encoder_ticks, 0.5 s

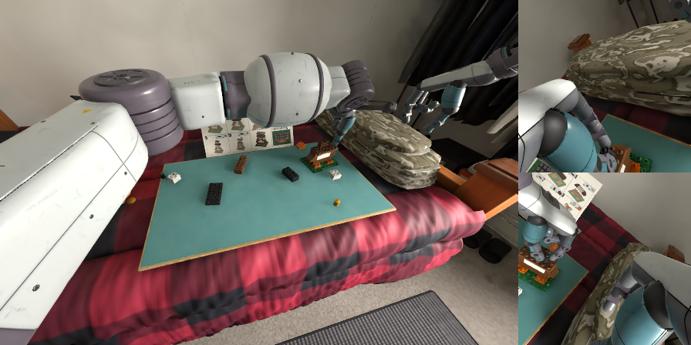R joints 2 91 50 104 93 -68 3, 668 -566 241, -1 0 -100, 98 22 -1, 27, tips 21 25 153, 22 91 155, 9 55 93. L joints 130 -4 -91 80 57 -66 62, 762 -382 144, 7 -5 -100, -87 49 -8, 1, tips 21 -42 153, 24 -73 154, 9 -56 79. Torso joints 272. Camera 262 -14 482, 73 -12 -68, -16 -99 0
2065,3084,2618,3231,3105,1275,2078,27,21,25,153,22,91,155,9,55,93,3523,1999,1012,2954,2701,1296,2757,1,21,-42,153,24,-73,154,9,-56,79,272

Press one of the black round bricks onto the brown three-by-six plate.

2067,3084,2619,3231,3106,1273,2078,27,21,25,153,22,91,155,9,55,93,3517,1999,997,2954,2697,1306,2765,0,24,-52,150,25,-65,152,9,-56,79,271
